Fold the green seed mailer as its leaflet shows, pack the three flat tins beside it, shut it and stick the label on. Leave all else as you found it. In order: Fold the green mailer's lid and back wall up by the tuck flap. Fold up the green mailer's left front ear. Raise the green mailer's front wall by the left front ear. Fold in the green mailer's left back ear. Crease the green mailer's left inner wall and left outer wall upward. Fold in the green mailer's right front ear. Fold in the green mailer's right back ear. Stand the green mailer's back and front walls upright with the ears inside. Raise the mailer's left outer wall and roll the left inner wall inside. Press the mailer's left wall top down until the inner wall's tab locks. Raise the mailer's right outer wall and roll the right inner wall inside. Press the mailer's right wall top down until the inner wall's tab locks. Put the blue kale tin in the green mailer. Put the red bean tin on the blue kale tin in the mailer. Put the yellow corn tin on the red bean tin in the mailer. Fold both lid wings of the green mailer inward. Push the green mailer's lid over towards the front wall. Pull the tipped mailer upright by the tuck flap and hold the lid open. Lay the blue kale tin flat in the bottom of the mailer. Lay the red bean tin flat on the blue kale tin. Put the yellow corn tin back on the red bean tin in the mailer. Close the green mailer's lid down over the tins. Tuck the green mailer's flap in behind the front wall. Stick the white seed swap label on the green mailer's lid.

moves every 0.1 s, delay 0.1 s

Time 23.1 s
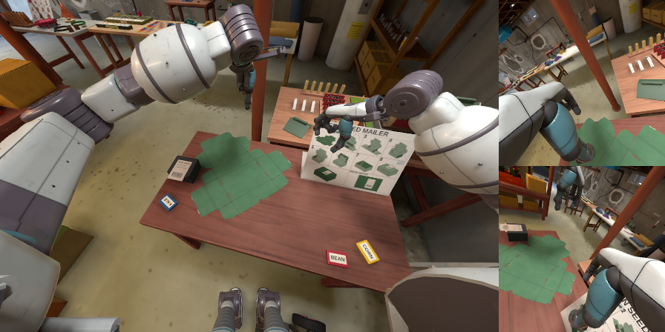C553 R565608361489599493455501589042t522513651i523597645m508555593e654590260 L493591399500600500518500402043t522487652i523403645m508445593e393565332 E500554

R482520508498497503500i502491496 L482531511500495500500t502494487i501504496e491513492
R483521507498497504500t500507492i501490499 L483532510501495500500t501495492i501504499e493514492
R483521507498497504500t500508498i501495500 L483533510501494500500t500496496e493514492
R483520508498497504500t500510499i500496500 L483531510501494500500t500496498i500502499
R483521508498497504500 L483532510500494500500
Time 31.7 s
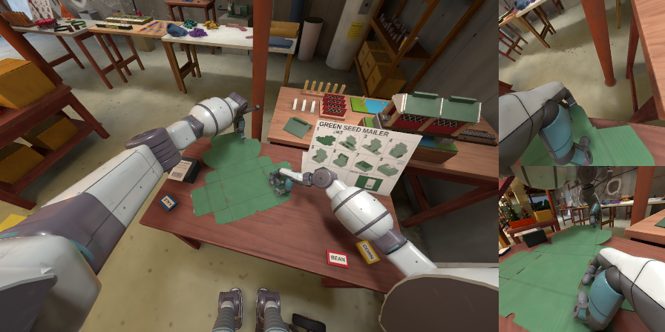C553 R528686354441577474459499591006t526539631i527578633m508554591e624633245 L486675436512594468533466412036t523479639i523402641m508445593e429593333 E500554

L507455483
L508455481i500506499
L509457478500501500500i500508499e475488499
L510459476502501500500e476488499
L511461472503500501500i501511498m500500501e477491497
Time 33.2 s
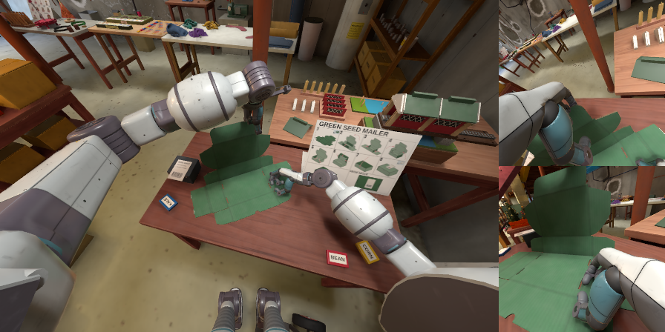C553 R528686354441577474459499591006t526539631i527578633m508554591e624633245 L503621388506598483535482408036t523479639i522397642m509449590e403581331 E500554

L518496454i504525492m500495505e498478507
L517500455497501498500i504526491e497467510
L517505455496501498500i504527490m499494506e499464511
L516510455495500497500i504528490m499493507e503476508
L516511455495500497500i504529489e506485506
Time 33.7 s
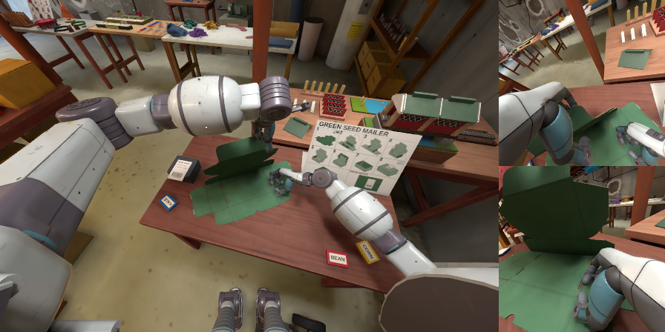C553 R528686354441577474459499591007t526538631i527578633m508554591e624633245 L513621364506598481534480408036t523479639i522398642m509449589e404570335 E500554

L516516456495501497500m499493508e508493505
L515520458495501497500i505530489m499492509e509505502
L514525460495500497500i505532489e509519498
L513529462495500497500m499491510e510526496
L513533467496500497500m500498502e509528495
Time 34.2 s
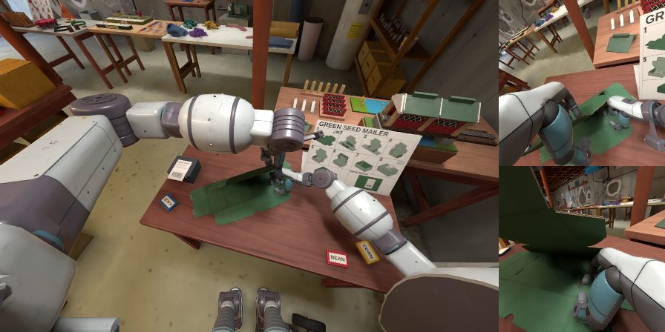C553 R528686354441577475459499591007t526539631i527578633m508554591e624633245 L521631341508596475534474410026t523480639i527424633m508442596e410569338 E500554

L513536469496501498500i500501498m500502499e511529495
L513536470497501498500i498495501m501503498e512528494
L512535472497500499500i497491503m500502498e511526493
L507522482i497488505e507516495
L502509494i496487506m500501498
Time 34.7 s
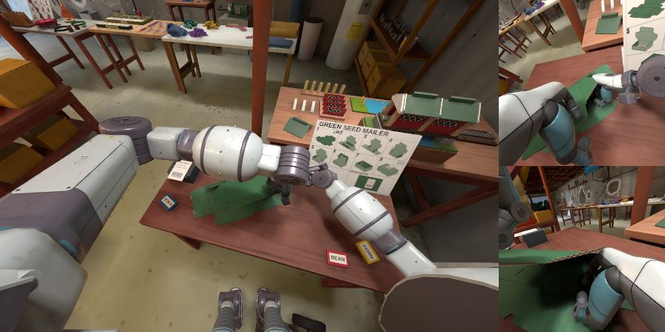C553 R528686354441577474459499591007t526539631i527578633m508554591e624633245 L527648324511595470533468411026t523479639i527422633m508444595e416583335 E500554

L500502500i496486506
Li496486506m500501499
Li496488504m500501499
L499498504t501497495i500498497
Rt498496502i499503502 L494485516501500500500t501494494i501505494
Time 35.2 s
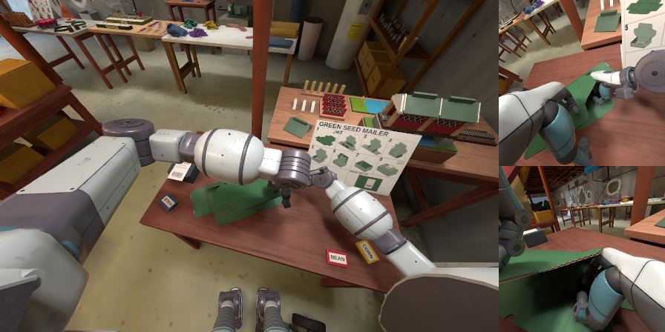C553 R528686354441577474459499591007t526539631i527578633m508554591e624633245 L527649324511595470533468411036t523480639i523403641m508445593e417585335 E500554

Rt498495502i499504502m500500501 L490471528502500500500
Rt498494502i499505502 L488463534502500501500i501506498e486471507
Ri499506502m500500501 L487463535502499501500i500499500e487470507
Rt497493503i498507503 L487464536502499501500t500499500i500499500e486471505
Ri498508504 L486467538502500501500t500502502i500501500e486474503
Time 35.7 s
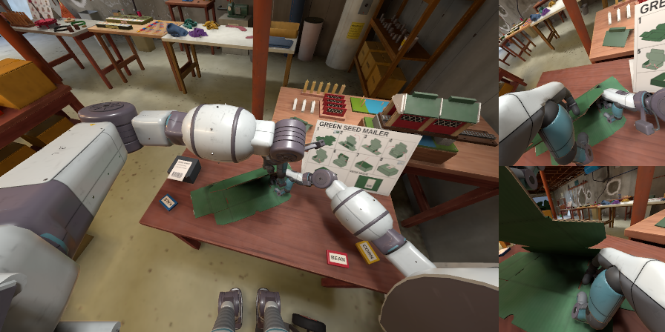C553 R528686354441577474459499591008t526537631i527578633m508554592e624633245 L522632339510596473534471410027t524474633i525408635m508445593e411573337 E500554

Rt496492504i498509504 L485471542502500501500t500498500i501507499m500500498e485476501
Rt496491504i498509504 L484478545502500501500t501493498i502511497m500501496e485480499
Ri498510504 L483481547502500501500t501489496i502512496e485482498
Rt495490504 L482484548503500501500t500501500i499497501m500500502e487484498
Ri498508503 L482489549503500501500e488487498
